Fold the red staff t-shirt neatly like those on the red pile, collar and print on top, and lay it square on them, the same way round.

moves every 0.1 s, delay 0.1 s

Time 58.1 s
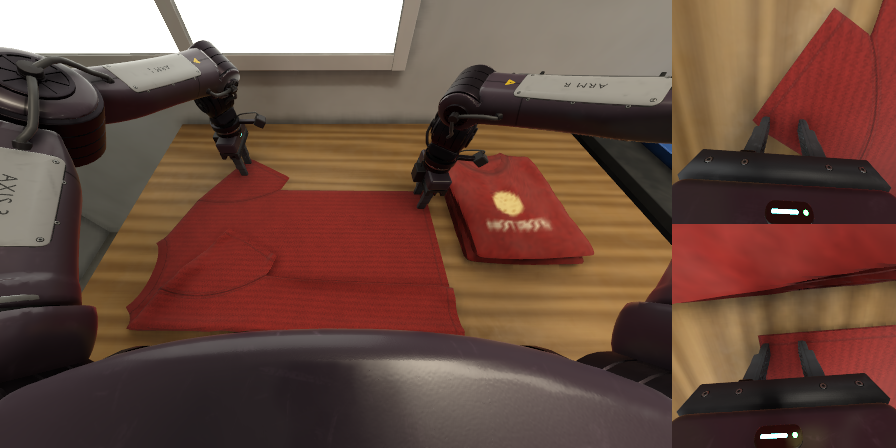C557 R560627344500600500500500400040e603531288 L433627375500600500500500400040e423537301 E500557

hold
R500502499
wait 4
R500502499500500500490 L500502498500500500490
R500502499500500500490 L500502498500500500490
R500502499500500500490 L500502498500500500490
hold
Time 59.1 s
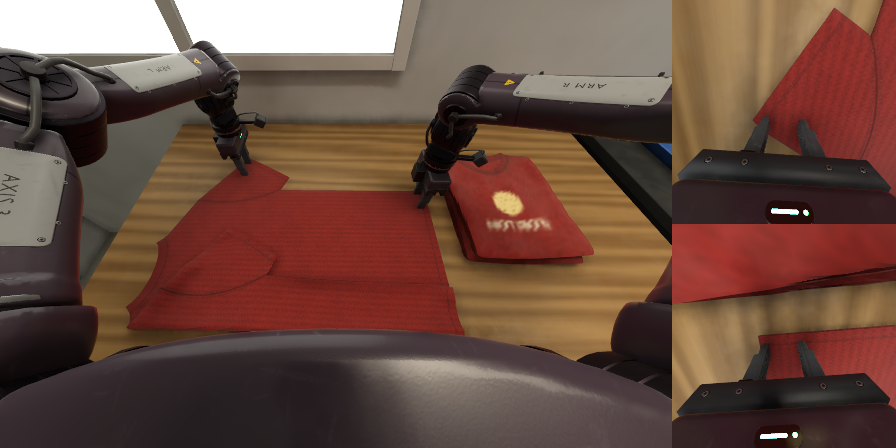C557 R560627344500600500500500400039e603531289 L433627375501600500500500400039e423538302 E500557

R500501500500499500490 L500503499500500500490
R500501500500499500490 L500502499500500500490
R500502499501500500490 L500502498500500501490
L500503498500500501490
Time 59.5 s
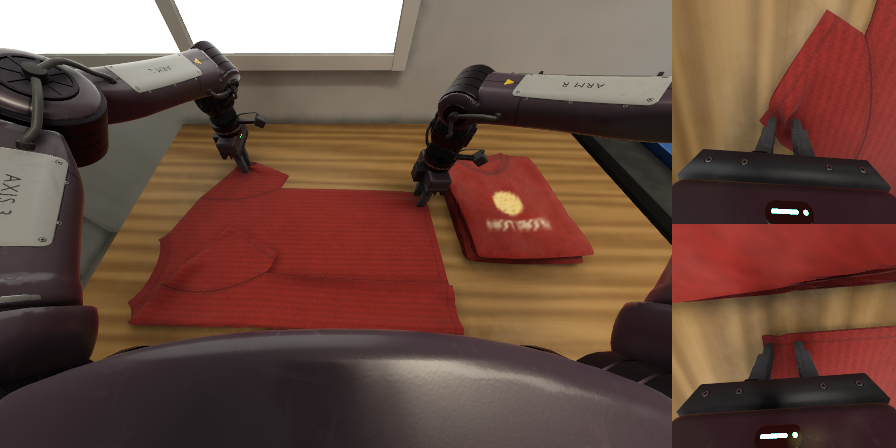C557 R560627344500600500501500400030e603531289 L433627375501600500501500400021e424538302 E500557

R500502499500500500490 L500502498500500500491
R500502500500500500490 L500502499500500500494
R500502500500500500490 L500503499500500500495
R500502499500500500494
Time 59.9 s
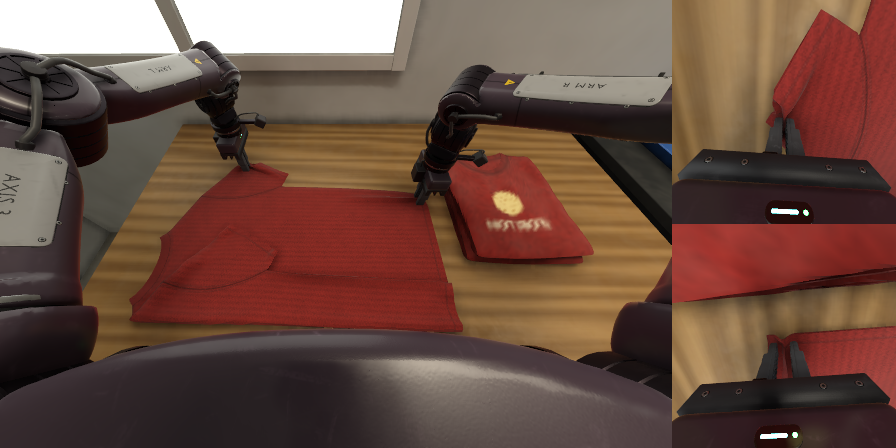C557 R560627344500600500501500400011e603531289 L433627375500600500501500400004e424538302 E500557

R500502499500500500494 L500502498
R500502499500500500494
L500503498500501500490
hold
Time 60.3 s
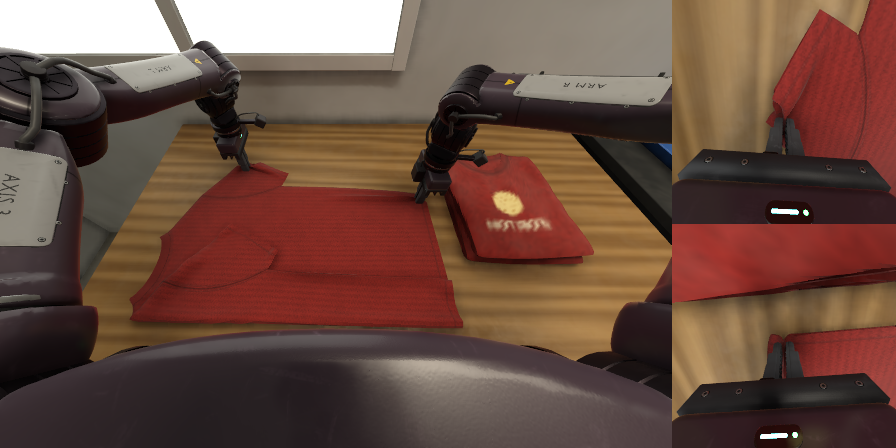C557 R560627344499600500501500400005e603531289 L433627375500600500501500400003e424537302 E500557

hold
L500502498
R500502499500501499490
hold
R500502499500500500500
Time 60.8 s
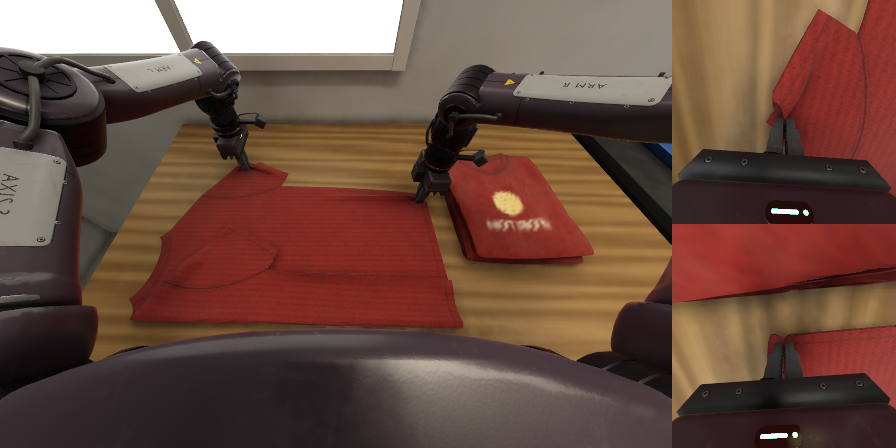C557 R560627344500600500500500400005e603531289 L433627375500600500500500400003e423537302 E500557

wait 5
R500501499 L500503498
hold
R500502499
L500502498
hold
hold
R500500499501500500500 L500493498
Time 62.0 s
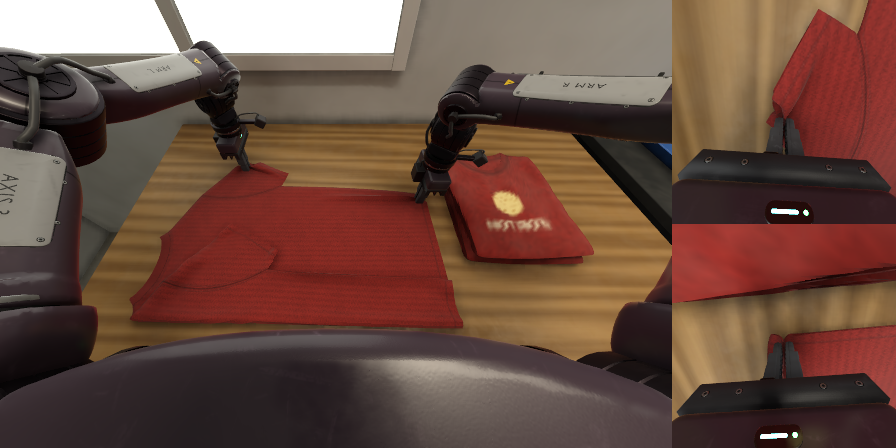C557 R560627344500600500500500400005e603531289 L433627375500600500500500400003e423537302 E500557

R500497499502500500500 L500484497
R500495499502500500500 L500478496
R501493498502500500500 L500475494
R500492498503500500500 L500474492
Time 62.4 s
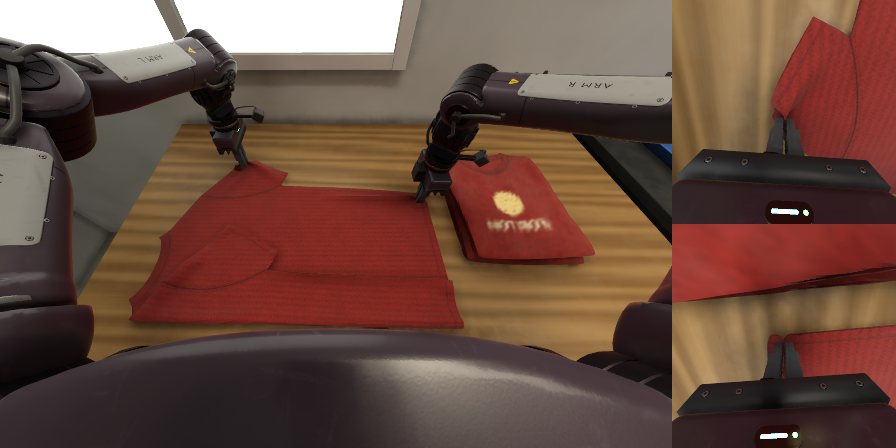C558 R560626344500600502500502400005e604531287 L433621374500600500500500400003e423534300 E500557

R500492498503500500500 L500474490501499500500
R500492498503500500500 L500474488
R500492497503500500500 L499473486
R500491497503500500500 L500473483e493481488
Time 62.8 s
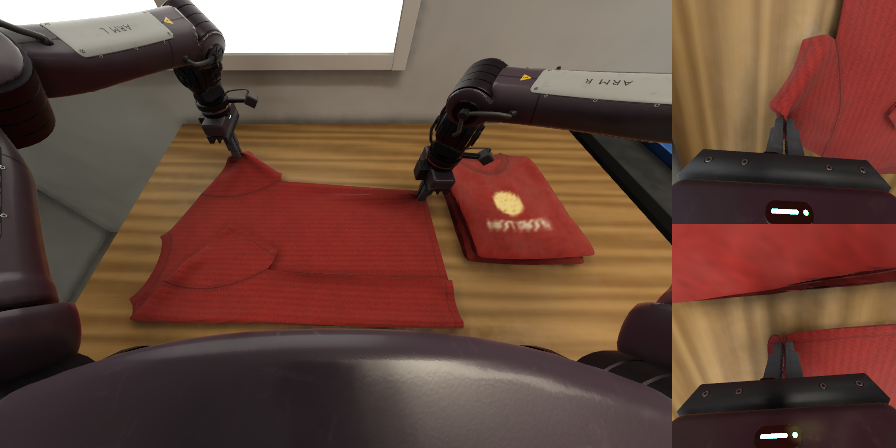C557 R560622343500600506500506400005e607530285 L433610370500600501501501400003e418527296 E500557

R500491496503500500500 L500474480500500500500e492479486
R500491495503500500500 L499475477501500500500
R500491494503500500500 L500476475e487483482
R500491493503500499500 L500478473e489482481
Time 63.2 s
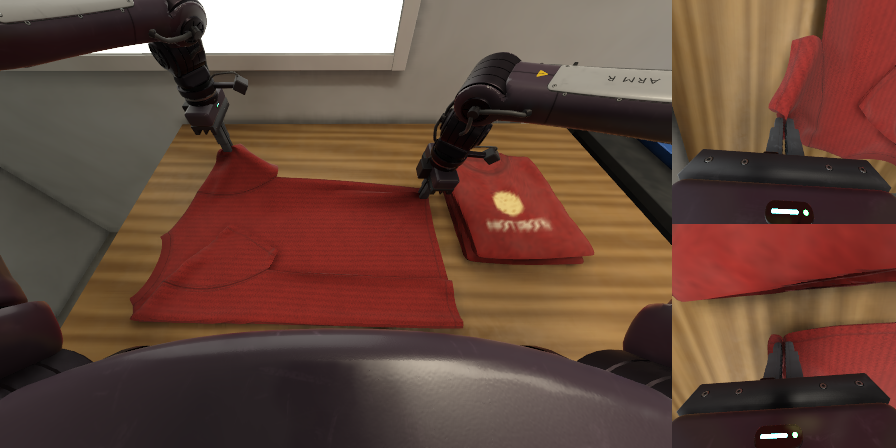C557 R560619342500599511501511401005e609529282 L433598362500600503501503400003e412518289 E500557

R500491493504500499500 L500480470500501500500e487485480
R500492492504500500500 L500483467
R500493490503500500500 L500485466501500500500e484491477
R500494490503500500500 L500489465e485490475
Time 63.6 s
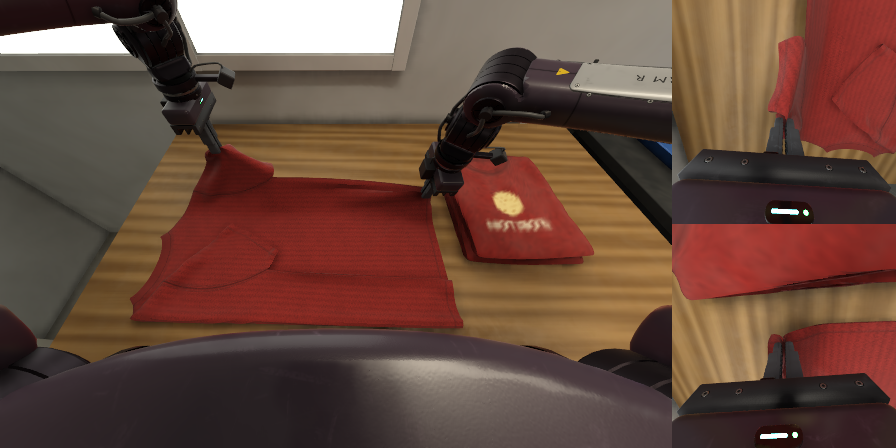C557 R560615339500599517501517401005e612528279 L433589350500600503500503400003e404511278 E500557

R500495490504500500500 L500493463e484495477
R500496489504500500500 L500497463e482501479
R500498488503500500500 L500500463500500500500
R500499488503500500500 L500504464
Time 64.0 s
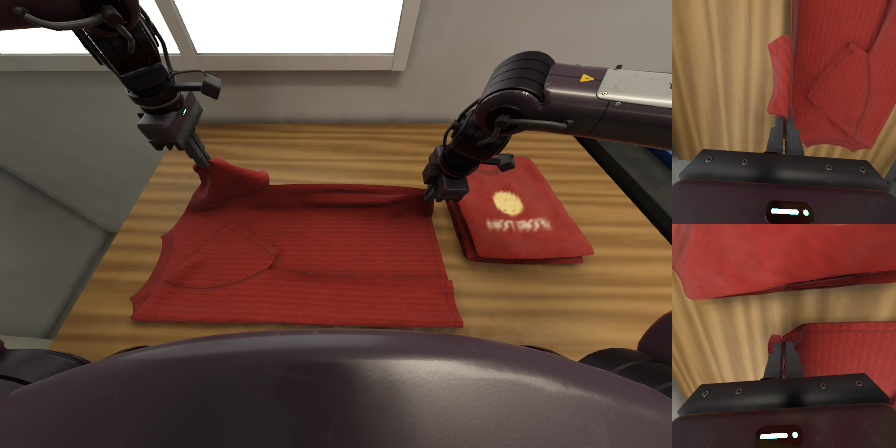C557 R560613335500598522501522402005e616528275 L433586334500600505500505400003e395509266 E500557

R499500488504500500500 L500507465501500500500
R500502489504500500500 L500511466
R500503490503500500500 L500514468
R500504490503500500500 L500516471500500500500
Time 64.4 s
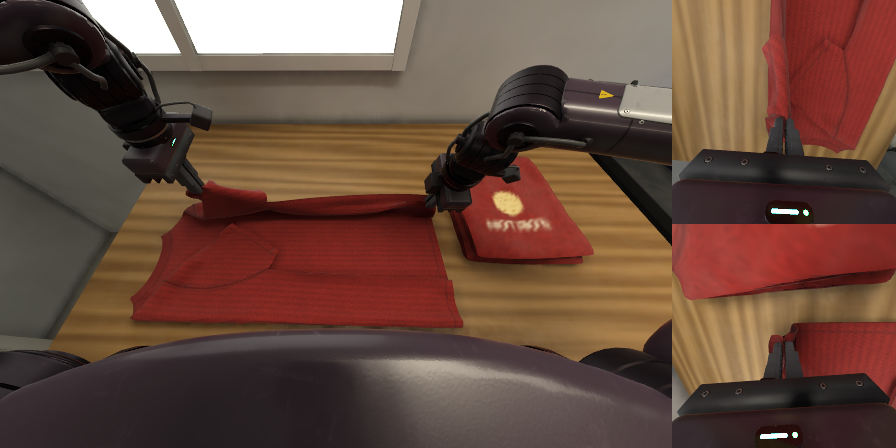C557 R560613330500596527501527404005e619530271 L433589319500600506500506400003e386515257 E500557

R500504491504500500500 L501518473
R500505492504500500500 L500520475
R501505492503500500500 L500522477501500500500
R501505492503500500500 L500523480
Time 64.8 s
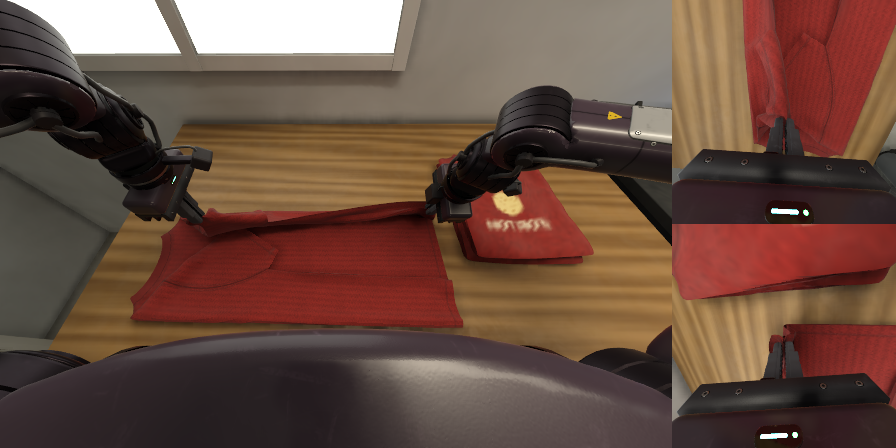C557 R560615327500595532501532405005e621532268 L433598307500600506500506400003e380522252 E500557

R500505493503500500500 L500522483
R500505495503500500500 L500522486
R500505495503500500500 L500523488501500500500
R500505495 L501522491
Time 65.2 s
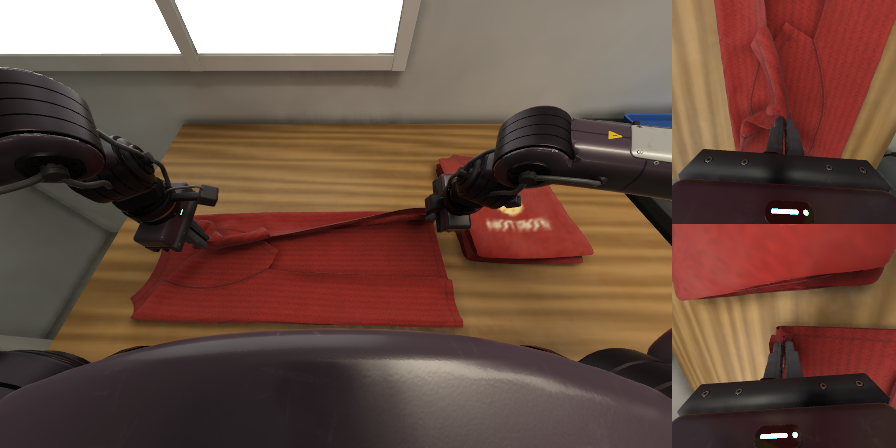C557 R560618324500593536501536407005e623534267 L433608299500600507501507400003e376530249 E500557

R500505495502500500500 L500520492
R501504496503500500500e502501497 L500519494
R501503497 L500517496
R500501498501500500500 L500509497501500500500
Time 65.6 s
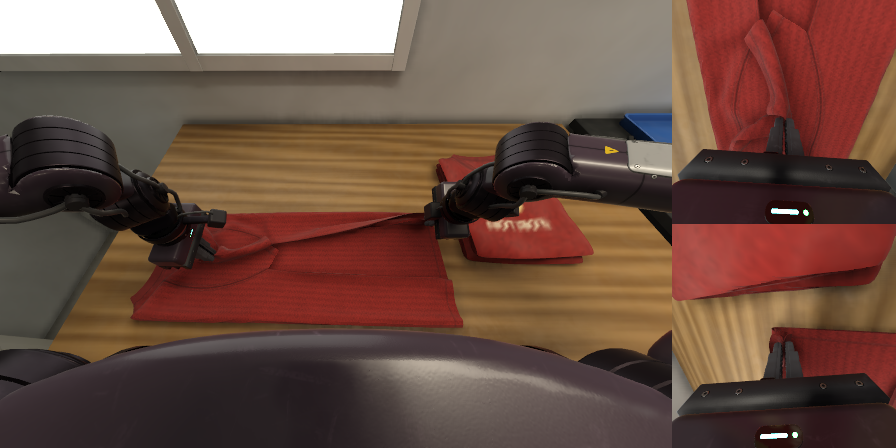C557 R560620322500592540501540408005e624535265 L433618296500600508501508400003e375535249 E500557

hold
L500500499
hold
hold
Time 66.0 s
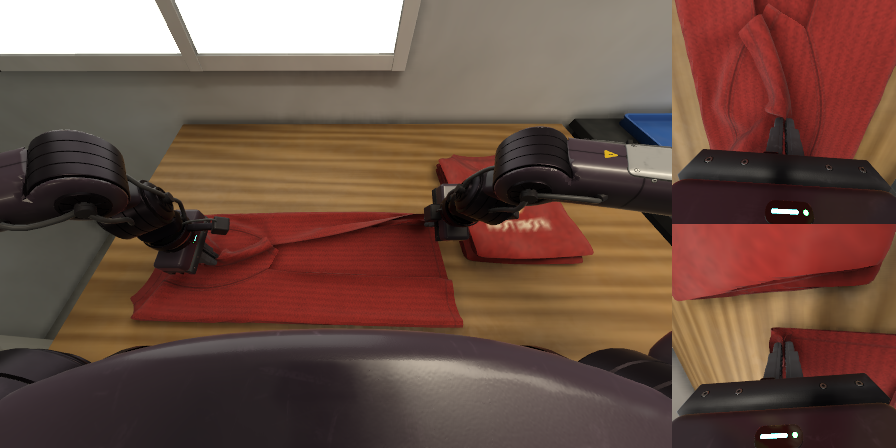C557 R560621322500592540501540408005e624535265 L433621296500600509501509400003e375536249 E500557

L500499499
L500499500
hold
L500499500
hold
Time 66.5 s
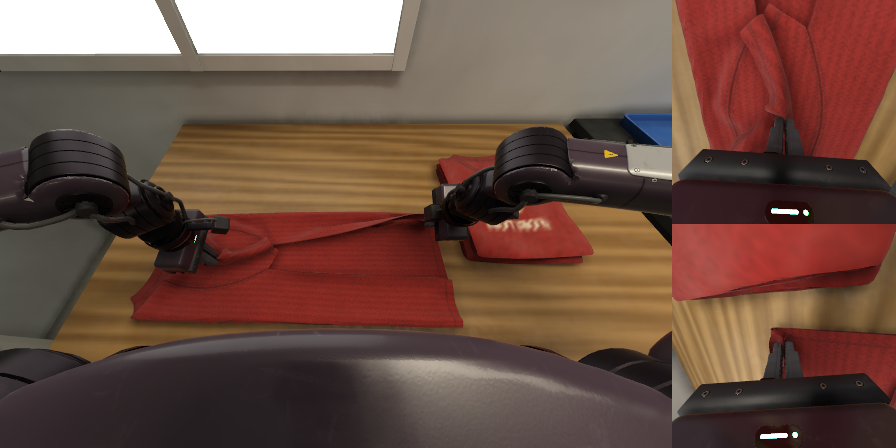C557 R560621322500592540501540408005e624535265 L433621296500600508501508400003e375536249 E500557

hold
R500500499501500500518 L500500499500500500519
hold
hold
hold
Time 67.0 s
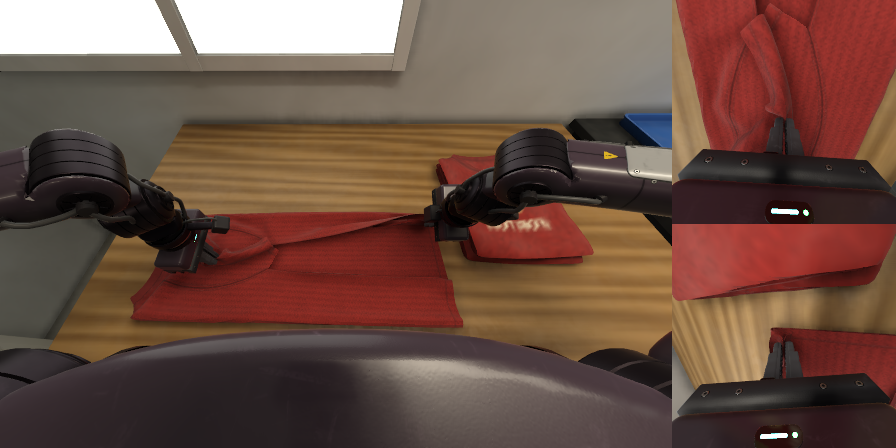C557 R560621322500591541501541409005e624536265 L433621296500600508501508400003e375536249 E500557

hold
hold
hold
hold
R500499499499500501500
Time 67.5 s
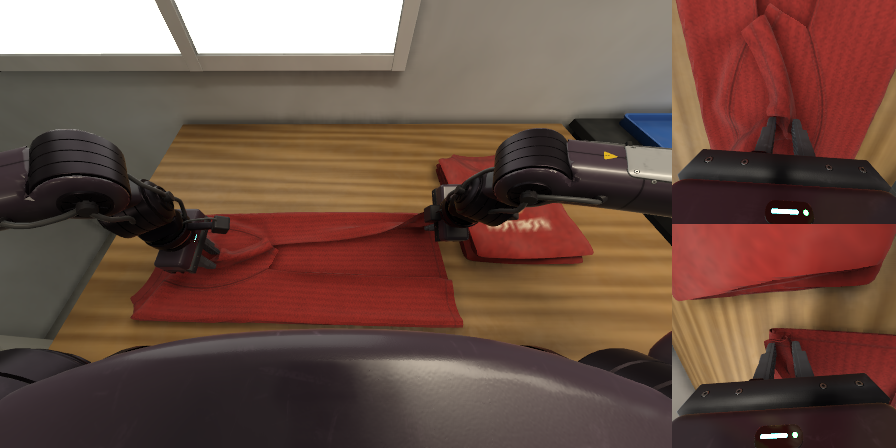C557 R560621322500591541501541409023e624536265 L433621296500600508501508400022e375536249 E500557

R500501498497500501500 L501501497499500500500
R500502497495500500500 L501503496497501500500
R500504494492500500500 L502504495495501500500
R499504493490500500500 L502505493495500500500
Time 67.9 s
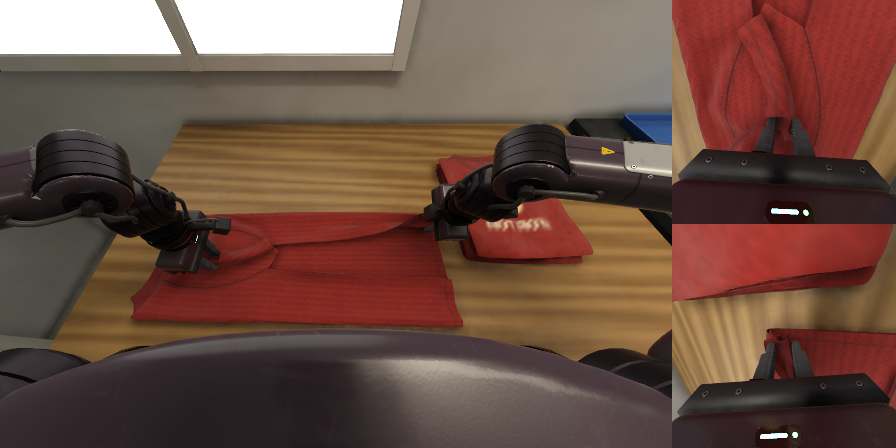C557 R560622321500594535500535406023e624535266 L433622295500600505500505400022e375535250 E500557

R498504493490500500500 L503504492495500500500
R498503493491500500500 L503503491494500500500
R498502492492500500500 L503501491494500500500
R498501491493500500500 L504499491495500500500
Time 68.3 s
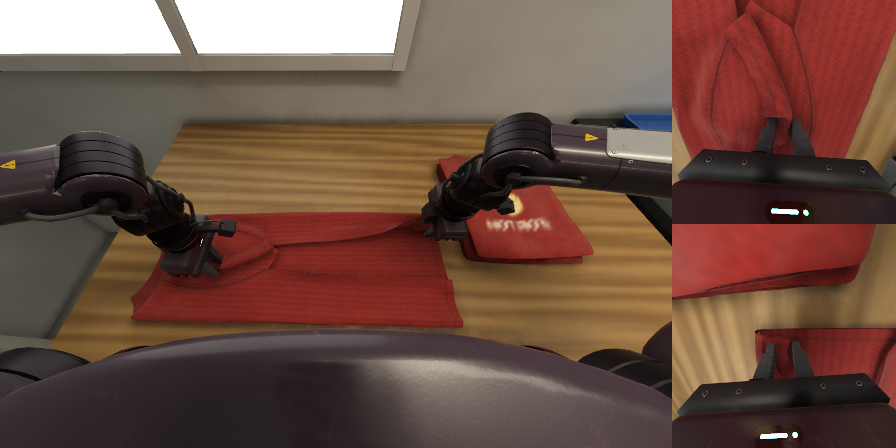C557 R559623318500598521500521402023e621534270 L435624292500600496500496400022e377533254 E500557

R497501490494500500500 L505499490495500500500
R497501490494501500500 L505500489495500500500
R496501490494500500500 L506500489495500500500
R495501490495500500500 L506499489495500500500
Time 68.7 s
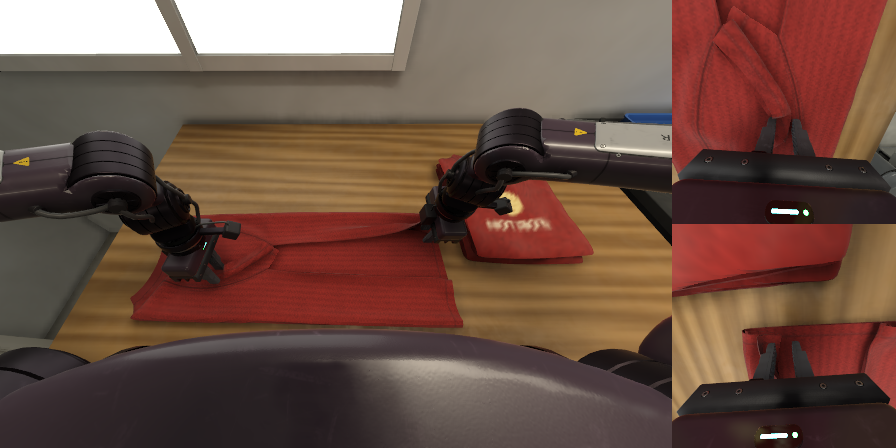C557 R558624314500599511500511401023e619533272 L437624288500599488500488401022e379531257 E500557

R495501489495500500500e494495506 L505499489495500500500
R495500489495500500500 L505499488495500500500
R494499488495500500500 L505500487495500500500
R494500487495500500500 L504500486495500500500
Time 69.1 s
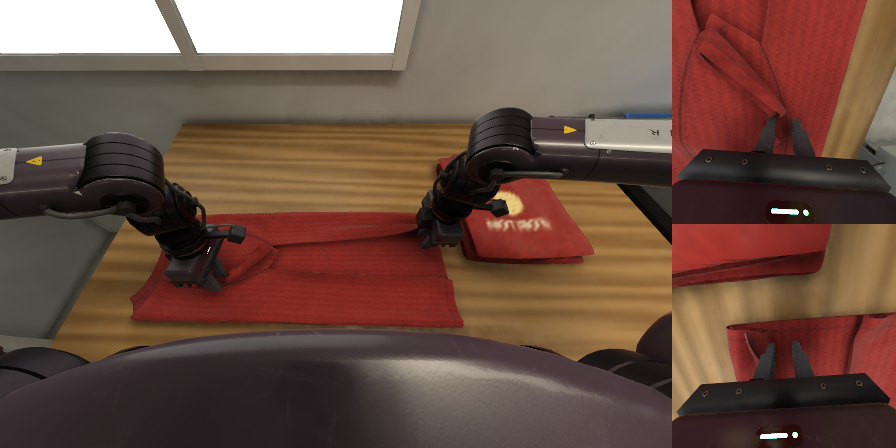C557 R556624310500600503500503400023e617531274 L439623283500598481500481402022e380529260 E500557

R493500487494500500500 L504499485494500499500
R492499487494500500500 L504499483494500499500
R492499488495500500500 L504499484495500500500
R493499488495500500500 L504498486495500500500
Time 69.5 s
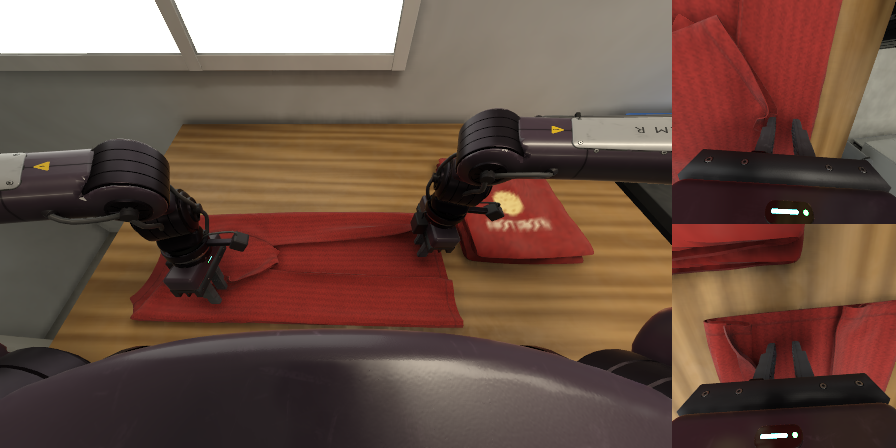C557 R552624304500600495500495400023e615531277 L441623276500596472500472404022e381529261 E500557

R494499489 L504498490495500500500
R494498490498500501500 L504498493496500500500
R495493490 L504493496497500500500
R496486491 L504488498497500500500
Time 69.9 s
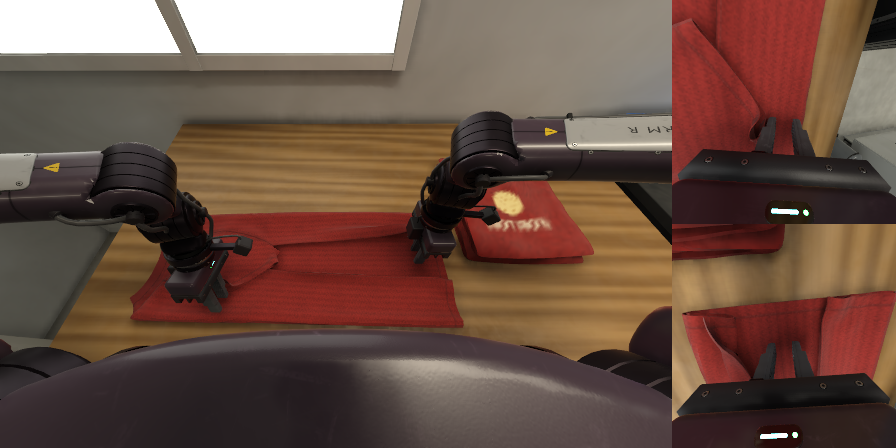C557 R549624300500600490500490400023e613531279 L443622272500594466500466406022e382529263 E500557

R498479493e496485495 L505483499497500500500
R498475495e496477492 L506479501
R499472497501500500500e496479490 L509475507502500500500
R500470499e498478487 L514472513504500500500
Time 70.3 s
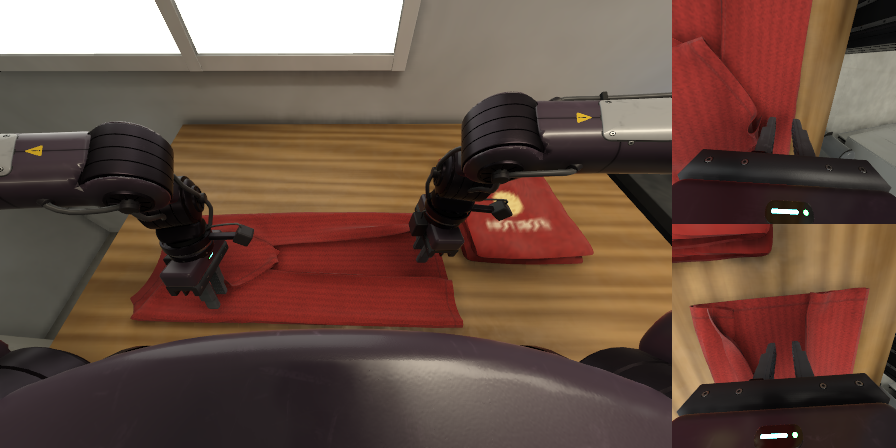C557 R548614297500600491500491400023e613525276 L445614273500593464500464407022e384525264 E500557

R501471499502500500500e498480486 L517471519506500500500
R501475499502500500500e499484487 L517475521507500500500
R500486499501500500500e499491493 L511485513
Re499496499 L503495504501500500500
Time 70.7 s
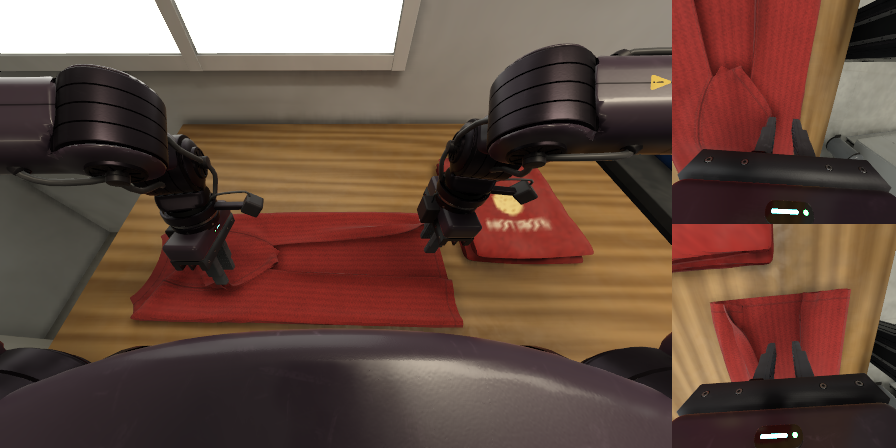C557 R548602298500600493500493400023e613516270 L452603282500596472500472404022e388518265 E500557

hold
hold
R500499499
hold
R502500504501500500478
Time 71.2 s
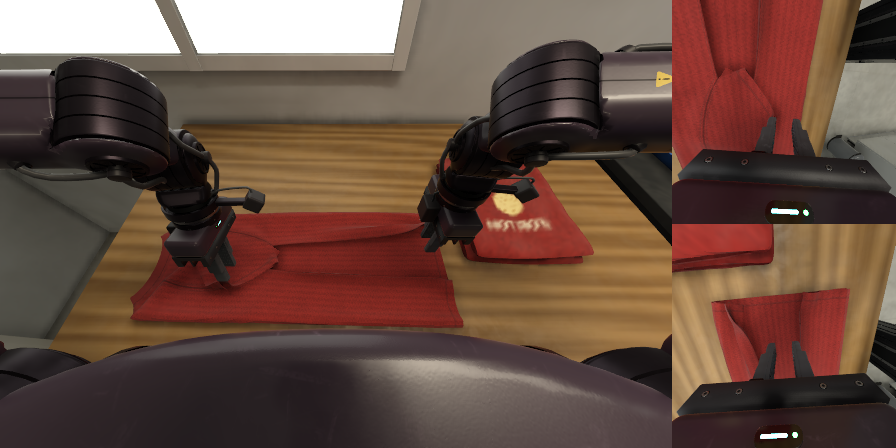C557 R548602297500600493500493400023e613515269 L452602282500596472500472404022e389517265 E500557

R504501513
R505502522502500500500
R507504529503500500500
R508506532503500500500
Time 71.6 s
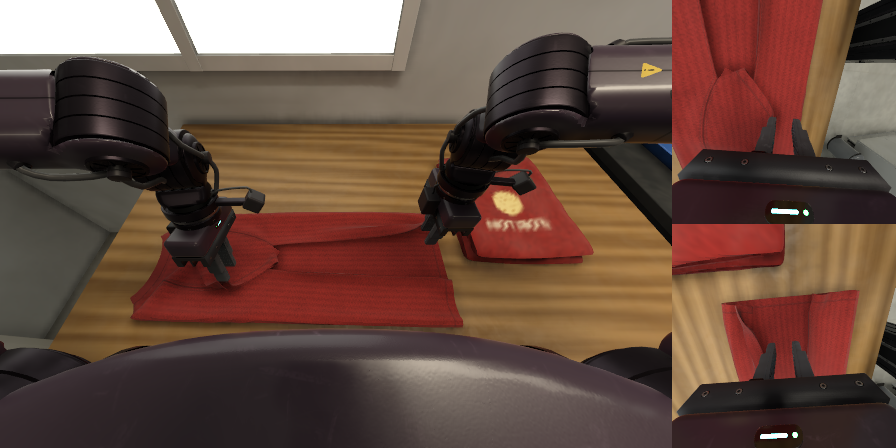C557 R550603303500600495500495400018e612515271 L452602282500596472500472404022e389517265 E500557

R508507533503500500500e492500510
R508508532503500500500
R507509528503500500500
R506512524
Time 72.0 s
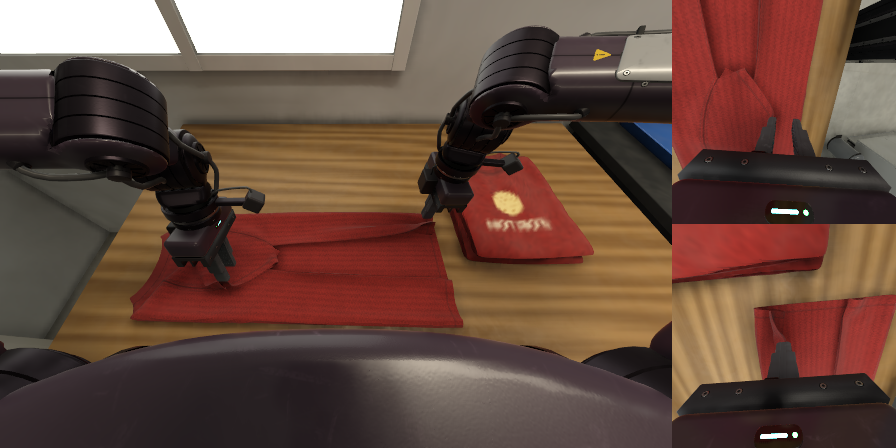C557 R553606318500600498500498400000e609516274 L452602282500596472500472404022e389517265 E500557

R505515521
R504517517
R503519512
R502518506
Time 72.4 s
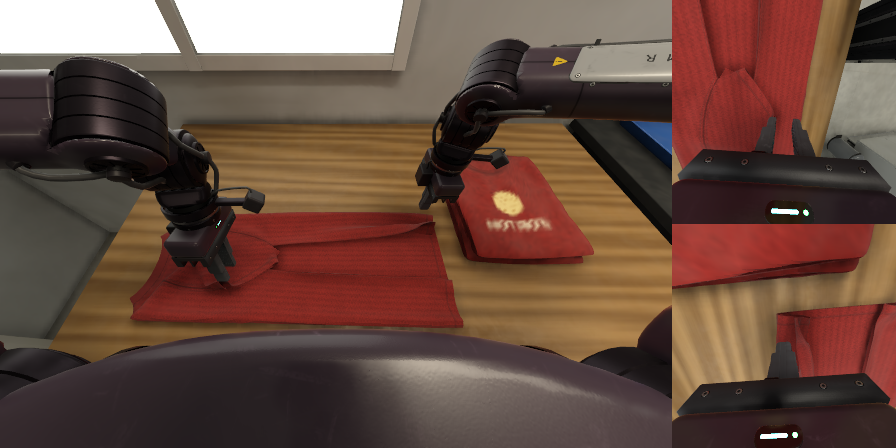C557 R555613328500600500500500400000e607519279 L452602282500596472500472404022e389517265 E500557

R502515501
R501511498
R501509496e503510503
R501507494e504511502
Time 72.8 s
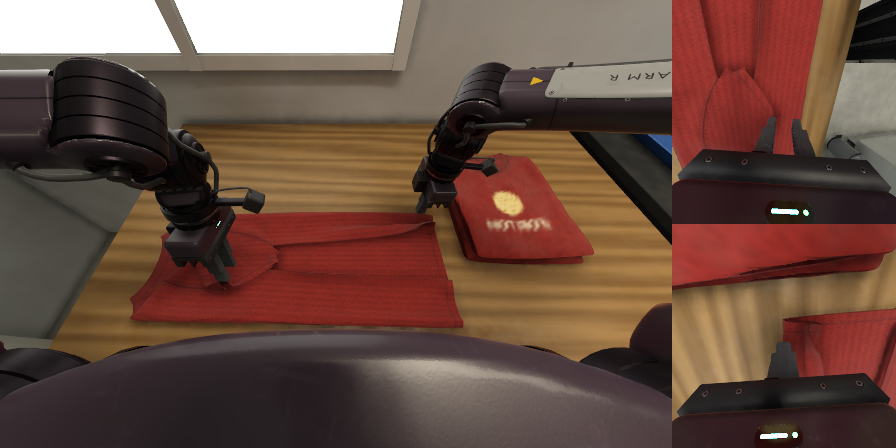C557 R556620330500600500500500400000e606522282 L452602282500596472500472404022e389517265 E500557

R501506492
R500504489
R500503486
R500502483
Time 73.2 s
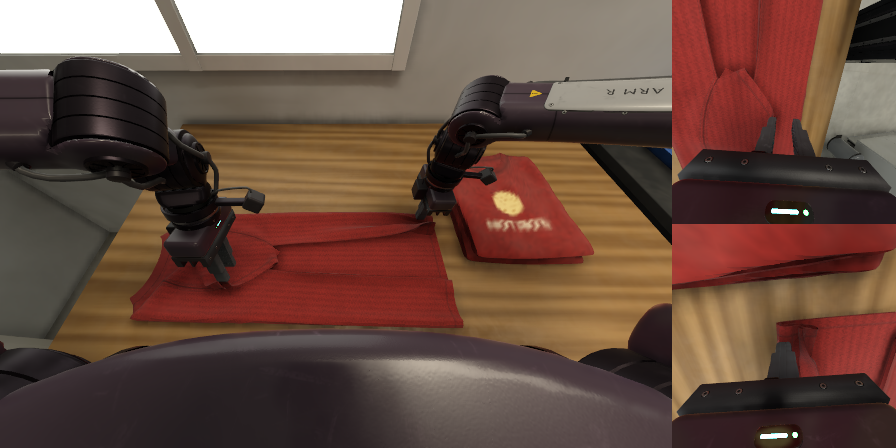C557 R556623327500600500500500400000e609526281 L452602282500596472500472404022e389517265 E500557

R500502482
R500501483
R500500484
R500500484
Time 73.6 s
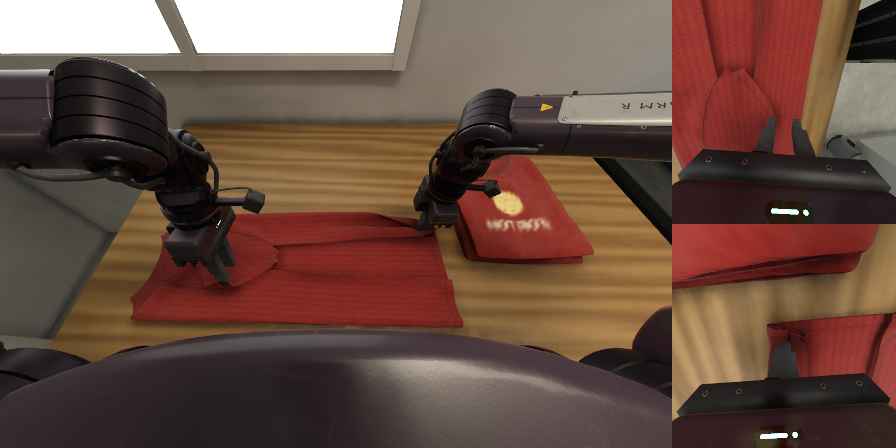C557 R556624319500600500500500400000e612527279 L452602282500596472500472404022e389517265 E500557

R501500484
R501500483
R501500483e503498495
R500500483
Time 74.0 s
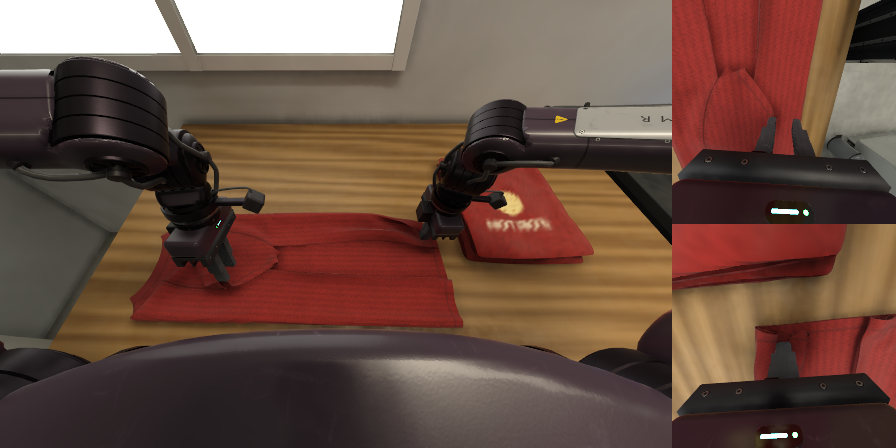C557 R557625313500600500500500400000e615528276 L452602282500596472500472404022e389517265 E500557

R500500483
R501499484
R501499484
R500497483499500500500
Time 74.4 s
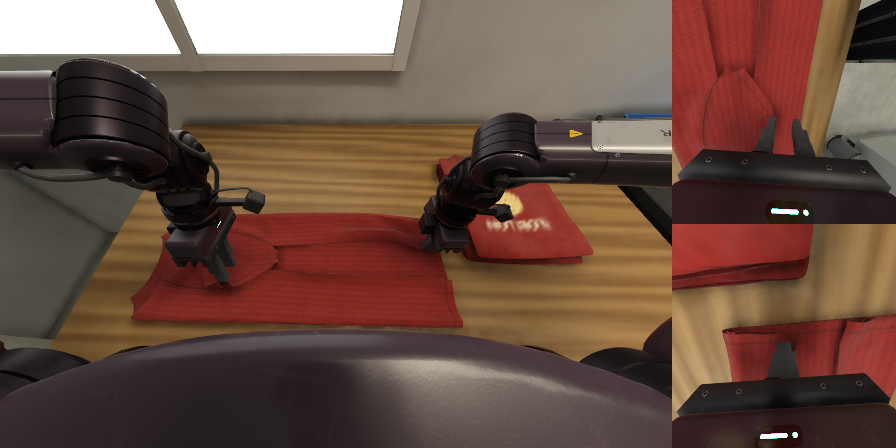C557 R557625306500600500500500400000e617528272 L452603282500596472500472404022e389517265 E500557

R500491482497500500500
R500484484496500500500
R500478487495500500500e499488493
R500473491e497485492
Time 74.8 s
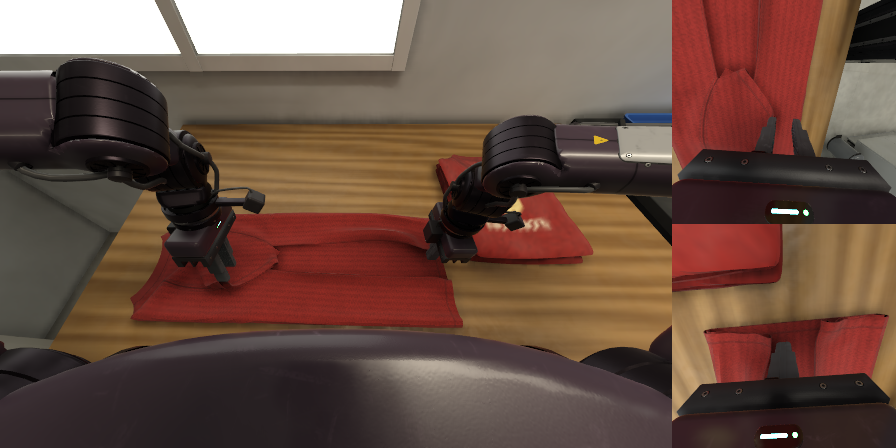C557 R557621298500600497500497400000e619528269 L452603282500596472500472404022e389517265 E500557

R499470497e497486492
R500469500499500500500
R500470502
R500477502e495487495
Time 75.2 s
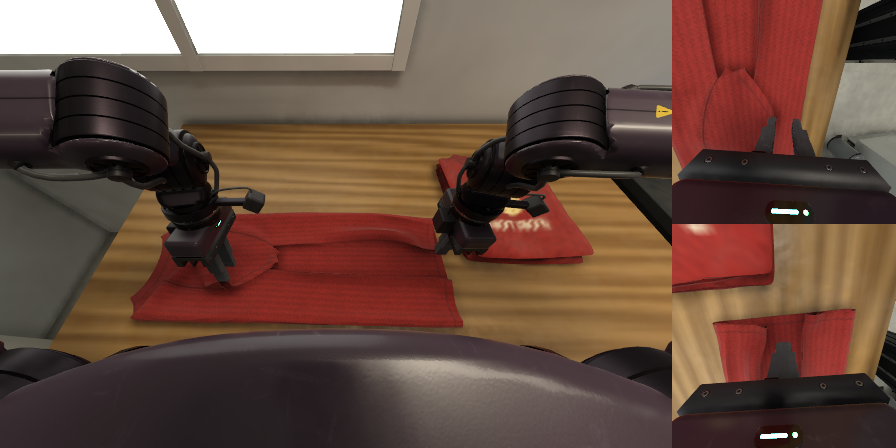C557 R557608297500600494500494400000e619522265 L452602282500596472500472404022e389517265 E500557

R500489501
hold
hold
hold
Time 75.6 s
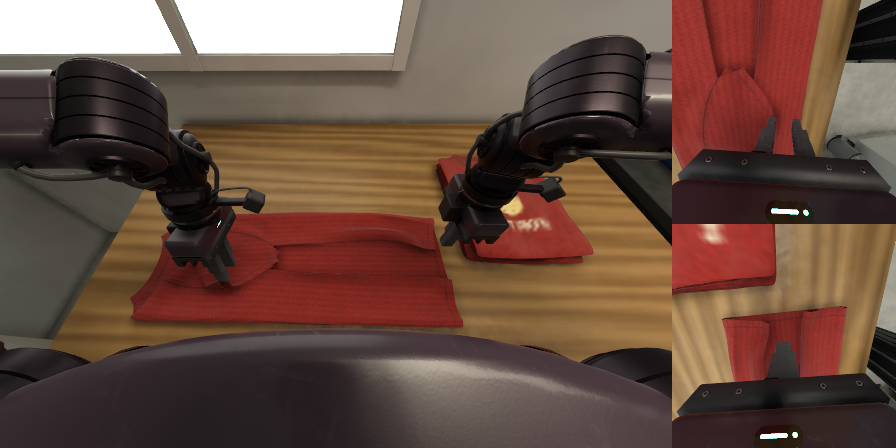C557 R557602298500600493500493400000e619518263 L452602282500596472500472404022e389517265 E500557

hold
B498497500
B490489500
B480478500
B472469499
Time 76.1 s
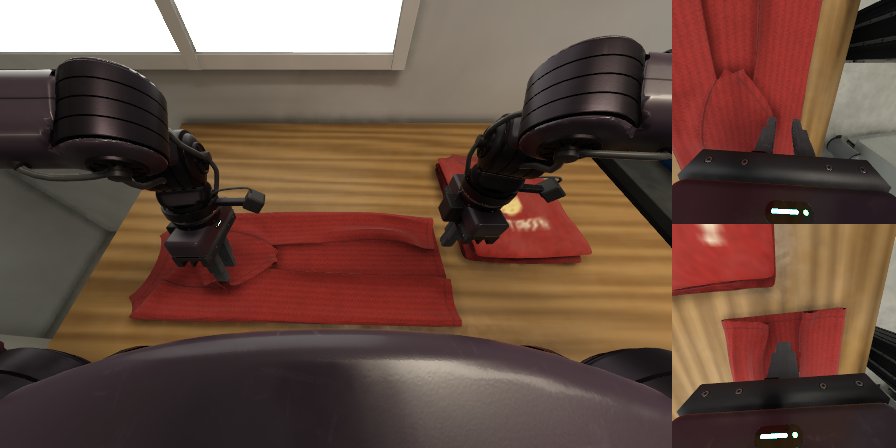C558 R557602297500600493500493400000e620518262 L452603282500596472500472404022e390517264 E500557

B466462499
B463458499
L500500500 B463459499
B467464499
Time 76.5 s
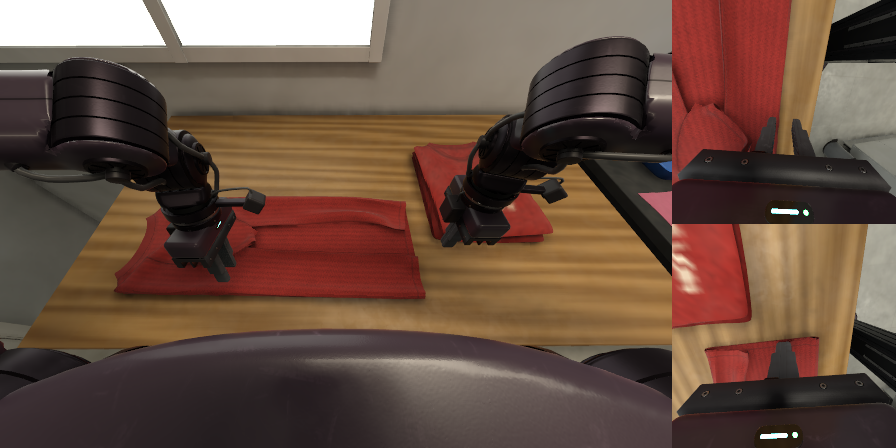C557 R557602297500600493500493400000e619519263 L452602282500596472500472404022e389517265 E500557

B474471499
B483481500
B493492500
hold
